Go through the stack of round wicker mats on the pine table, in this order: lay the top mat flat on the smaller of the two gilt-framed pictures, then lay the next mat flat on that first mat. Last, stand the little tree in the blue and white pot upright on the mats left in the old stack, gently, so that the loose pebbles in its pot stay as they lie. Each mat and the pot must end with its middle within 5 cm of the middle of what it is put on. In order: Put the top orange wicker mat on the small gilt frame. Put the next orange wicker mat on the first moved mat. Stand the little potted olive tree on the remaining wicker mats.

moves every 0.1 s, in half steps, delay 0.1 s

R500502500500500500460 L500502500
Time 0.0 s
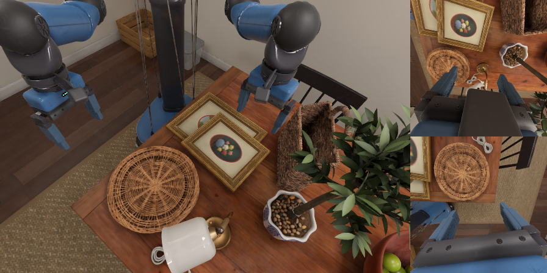C557 R435612320506599484459488410094e424585403 L542608332501600490575493435094e533581412

R510504518495490501460 L507492504495516497500
R527508544486474501460 L517478510491540492500
R542514570477460503500 L526468515486562485500
R552516588473450507500 L533460520483576478500
R556516594469446509460 L536454522483582474500
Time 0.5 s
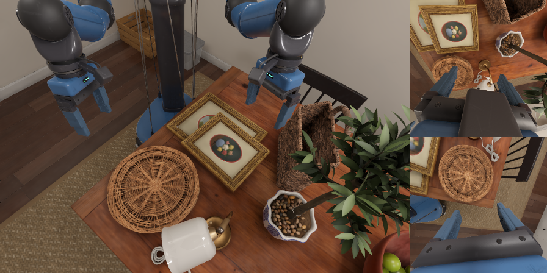C557 R440614328509597476476478405082e425595413 L546604334503599483554484417094e534584415

R556516594468446511473 L537454520485582470500
R552518585471452513500 L536454517487582467500
R546518572474460512500 L535456516487580464500
R529514548483472509500 L535456516489578461500
R512508519493488503500 L535456516491578457500
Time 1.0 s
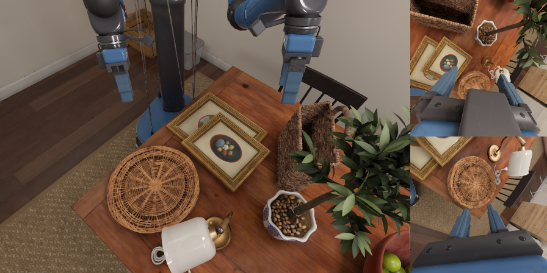C557 R456618354515587453526451417040e425610444 L557589340511591461466467412094e537589421

L535454516491576453500
L536456517492574451500
L532458517494566452500
L528464515495554457500
R499502502 L519476511497536470500
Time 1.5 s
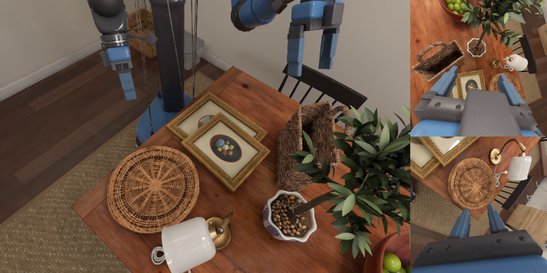C557 R456618354516587452528450418040e424611447 L566576344518581444409491459094e541592425

L507490504498516487500
L500500500
hold
hold
hold
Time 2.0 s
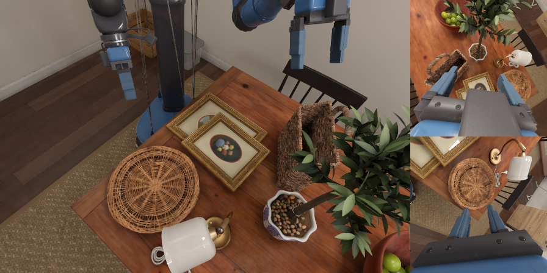C557 R456618354516587452528450418040e424611447 L568574345518579441405500470094e542593426

hold
R502504501 L500504500
hold
R500504500
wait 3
R500508500 L501506503
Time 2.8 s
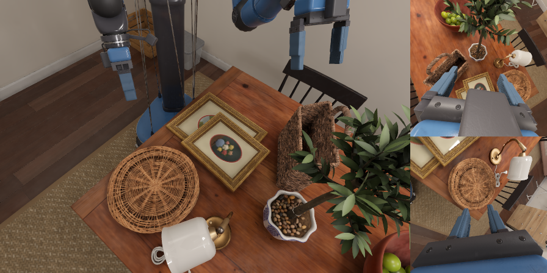C557 R456619354516587453528450418040e424611447 L568574345518579441405500470094e542593427

R500516500e502512492 L501516503e502506492
R500524500e503524490 L500524500e502518489
R500530500e503530490 L498532499e502524489
R501538498e502534492 L498538499e501530491
R500548500e500540496 L500546500e501536494
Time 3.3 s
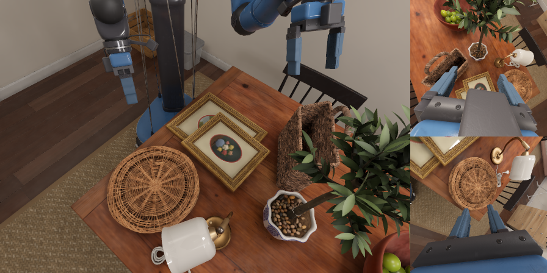C557 R456623354516587452528450418040e424615447 L568579345518579441405500470094e542598427

R499554502e501542498 L502552501e501540498
R499550502e502540497 L502552501e500538496
R502546501e501540494 L500548500e500536496
R500544500e501538494 L500544500e500534493
R500540500e502538492 L500540500e501532491
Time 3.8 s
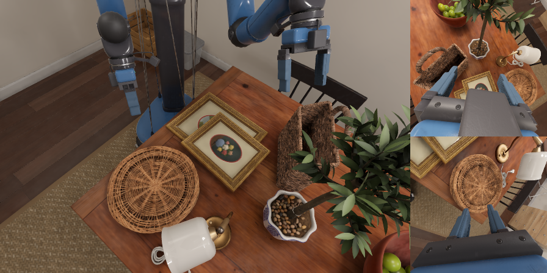C557 R456636354516587452528450418040e424627448 L568592345518579441405500470094e541610428

R500540500e502538492 L500540500e501532491
R500544500e501538494 L500542500e502534492
R500542500e502538492 L499542502e501534491
R500542500e502540492 L499544502e502534492
R500542500e502540492 L500542500e501534491
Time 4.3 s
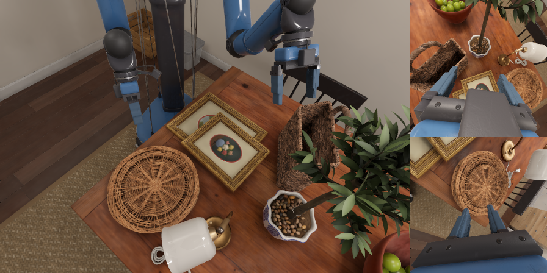C557 R456647354516587453528450418040e424638448 L568602345518579441405500470094e541621428

R500544500e501540494 L500544500e502534492
R500542500e502538492 L500542500e501534491
R500544500e501538494 L500542500e502534492
R500542500e501538494 L500540500e501532491
R500540500e502538492 L500540500e502532489
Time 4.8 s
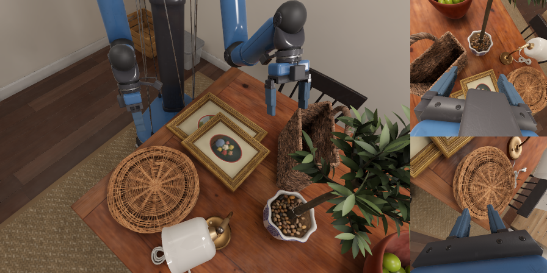C557 R456659354516587452528450418040e424649448 L568615345518579441405500470094e541632428

R500540500e502538492 L500542500e501534491
R500542500e501538494 L500542500e502534492
R500542500e501538494 L500542500e502534492
R499542502e501538494 L499542502e502534492
R499540502e502538492 L499540502e502532492
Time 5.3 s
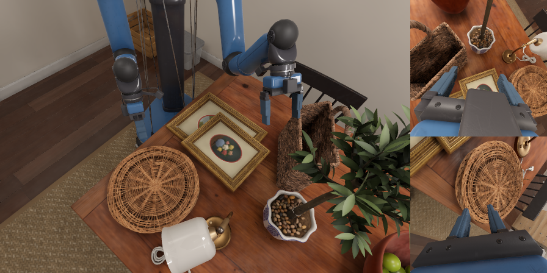C557 R456670354516587452528450418040e424661448 L568626345518579441405500470094e541643428

R500540500e502538492 L500540500e502532492
R500542500e502538492 L500542500e502534492
R500542500e502538492 L500542500e502534492
R500544500e501538494 L500542500e502534492
R500540500e502538492 L500540500e503532490
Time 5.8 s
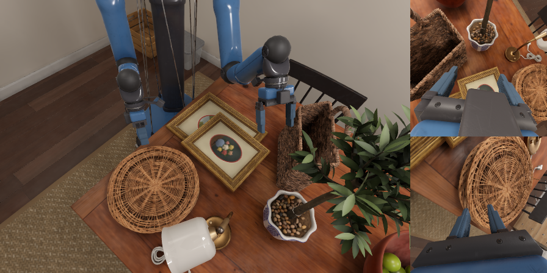C557 R456681354516587453528450418040e424672448 L568637345518579441405500470094e541655428

R502534501e504538489 L500534500e504530486
R500524500e505530487 L500524500e505522484
R500514500e503516490 L500514500e503508488
R500506500
hold
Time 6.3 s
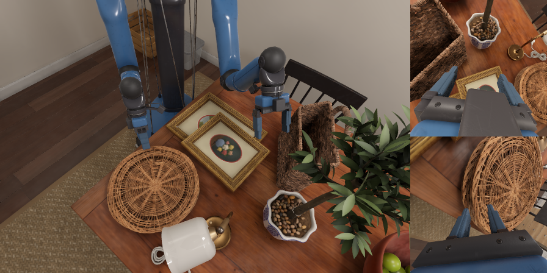C557 R456688354516587453528450418040e424681447 L568644345518579441405500470094e542663426

hold
hold
hold
R500506500
R500510500
R500512500
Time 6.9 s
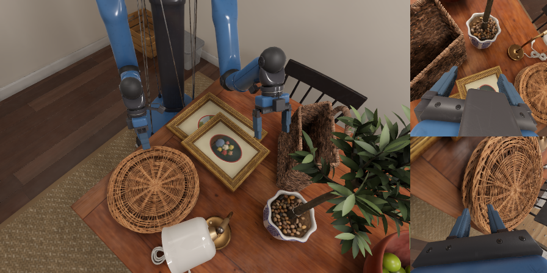C557 R456689354516587453528450418040e424681447 L568644345518579441405500470094e542663427

R499512502
R499512502
R500512500
R500514500
R500514500
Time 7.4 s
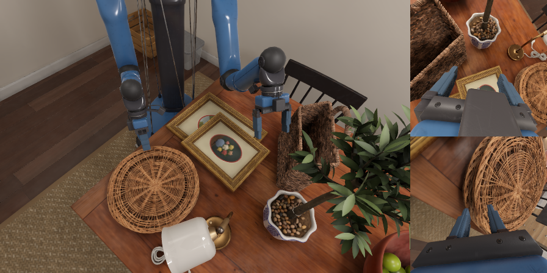C557 R456691354516587452528450418040e424681449 L568644345518579441405500470094e542663427

R499512502
R499512502
R498512499
R498512499
R500512500
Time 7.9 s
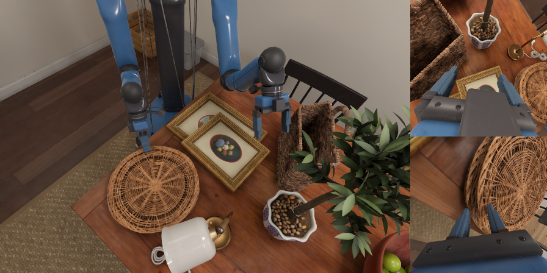C557 R456694355516587452528450418040e423681450 L568644345518579441405500470094e542663427

R500510500
R500510500
R500514500
R500502500
hold
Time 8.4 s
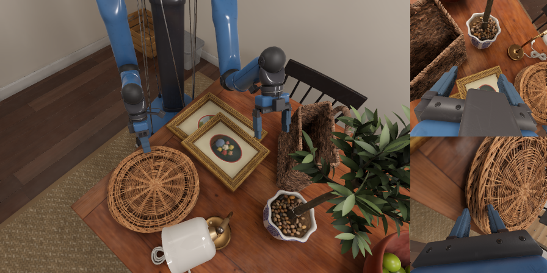C557 R456696355516586452528449418041e423681451 L568644345518579441405500470094e542663427

hold
hold
hold
hold
R498504508
R494504517
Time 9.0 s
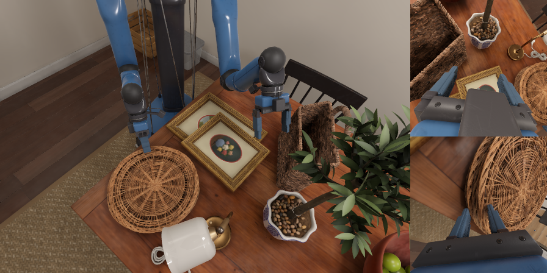C557 R456695355516586452528450418040e423681451 L568644345518579441405500470094e542663427

R491504527498500499500
R489504533495500497500
R488506535490500497500
R487508537488500497500
R488508532486500496500
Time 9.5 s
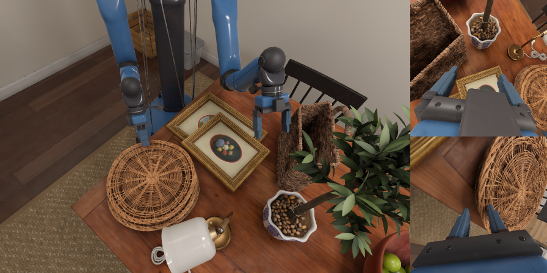C557 R453695362518583447527444421041e420683460 L568644345518579441405500470094e542663427

R491506527483500494500
R495502516476498493500
R498496503471498490500
R501492494468500488500
R502492489465500488500
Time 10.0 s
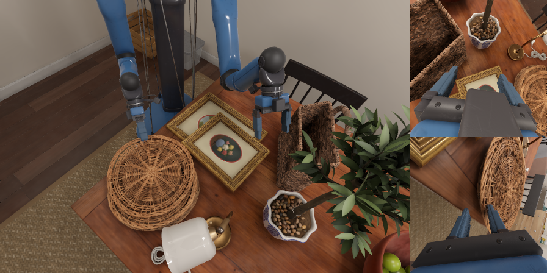C557 R452695367524568431522426436040e414683478 L568644345518579441405500470094e542663427

R504494486465500488500
R505496484465500488500
R505498487467500489500
R504500489471500490500
R502500492481500493500
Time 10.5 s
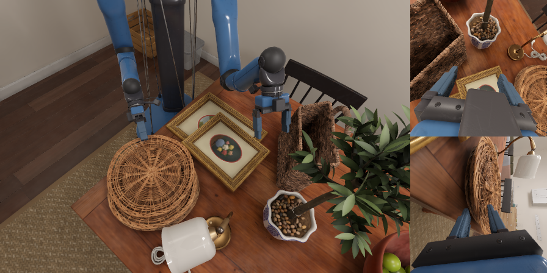C557 R453693363530540413513408463040e410681489 L568644345518579441405500470094e542663427

hold
hold
hold
R500502500500500500460
hold
hold
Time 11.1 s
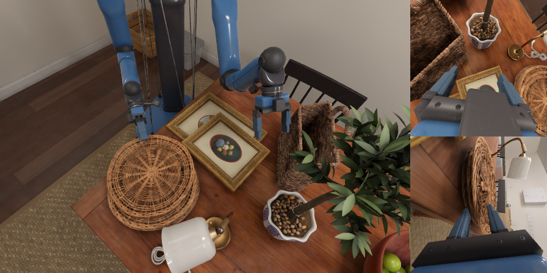C557 R453693362531534411511406468039e410680490 L568644345518579441405500470094e542663427

hold
hold
hold
R499492502497500501500
R500462500489500498500
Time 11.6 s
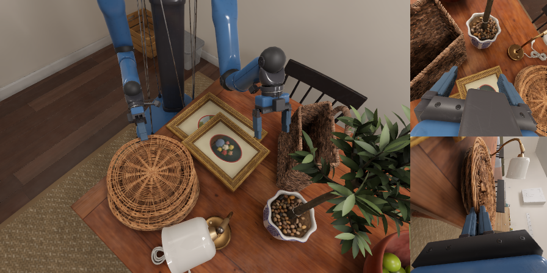C557 R453692362531532411510405469009e410680490 L568644345518579441405500470094e542663427

R504444500484500495500
R511444504484498492500
R527450509485494493500
R551464516489488496500
R572478524492482498500
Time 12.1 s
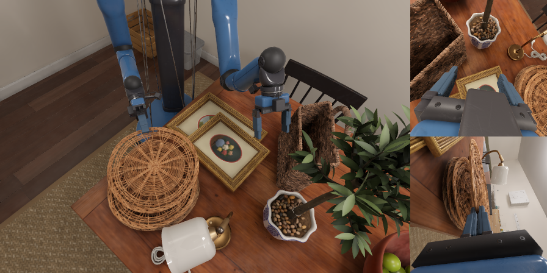C557 R458678364535518408506402483006e408680492 L567644345518579441405500470094e542663427

R588492532496478500500
R597498537498474499500
R601500537498474499500
R601500537498474499500
R600500539500474500500
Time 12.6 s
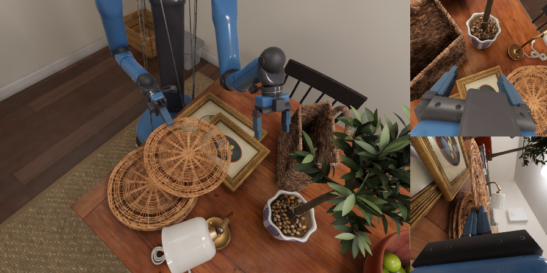C557 R483676373554516417509401487006e405681486 L568644345518579441405500470094e542663427

R600500539500474500500
R600502539500474500500
R587508534500476500500
R564516525502482501500
R539528516503488502500
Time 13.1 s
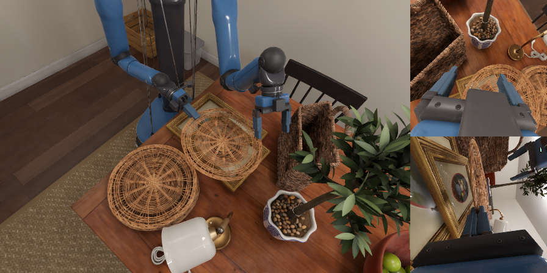C557 R506676382570517431512401488006e408683477 L568644345518579441405500470094e542663427

R520536510506494506500
R509540505506498506500
R503544502506500506500
R502536501504500505500
R500516500
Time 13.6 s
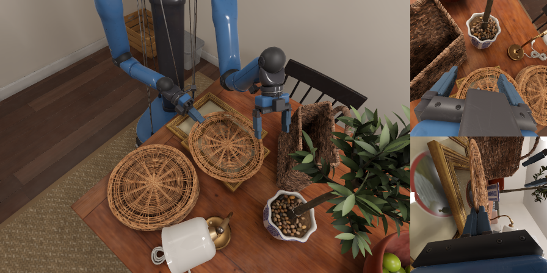C557 R512687385573525436519403483006e410683475 L568644345518579441405500470094e542663427

hold
R500504500502500501500
hold
hold
R500504500502500501534
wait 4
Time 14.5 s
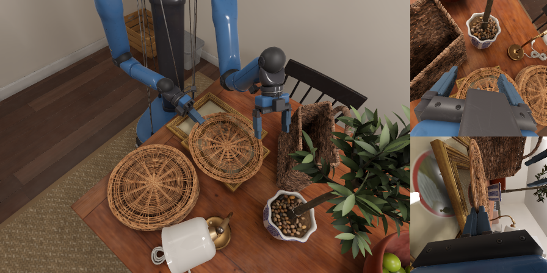C557 R512687384573526436519403483006e410683475 L568644345518579441405500470094e542663427

hold
hold
hold
R500502500505500508500
R500504500515500518500
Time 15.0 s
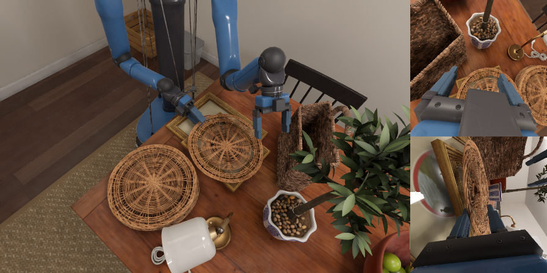C557 R512688384573526436519403482040e410683475 L568644345518579441405500470094e542663427

R500504500521500524500
R499506502524500526500
R498506503525500529500
R495508504525500529500
R491508507522500525500
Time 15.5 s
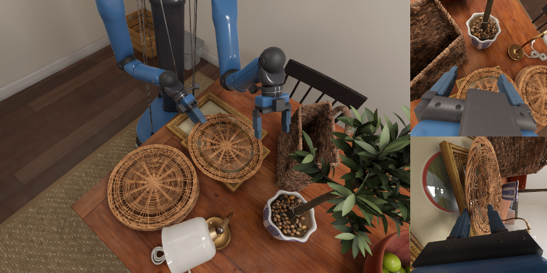C557 R512688385564553444540415465040e417683468 L568644345518579441405500470094e542663427

R487506511522500522500
R481504516518500520500
R476502521513500517500
R459496510512506512500
R429488486509516508500
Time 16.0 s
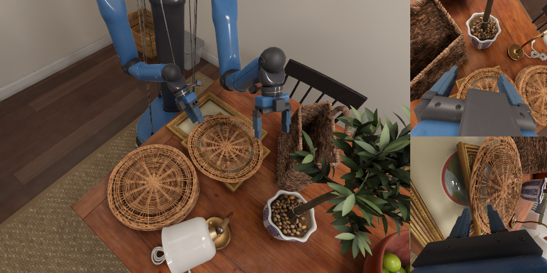C557 R508689388552572454554431452040e424683463 L568644345518579441405500470094e542663427

R411488465508522507500
R411490458509524505500
R415494456509524505500
R417498452506524506500
R419504452506522506500
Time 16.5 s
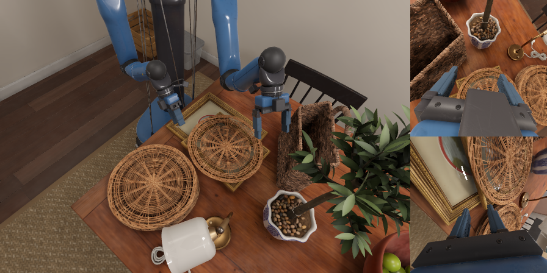C557 R486686380538580454548440436040e422683462 L567644345518579441405500470094e542663427

R422508451506522506500
R426512448506524506500
R430516446506524506500
R431518444507522504500
R433522444507522504500
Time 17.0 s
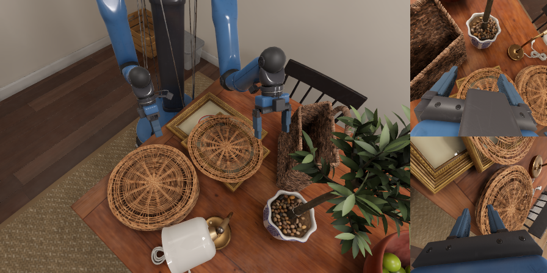C557 R465688366524584452536446424040e423682456 L567644345518579441405500470094e542663427

R451520457504516505500
R477510479
hold
hold
R502502501500502500500
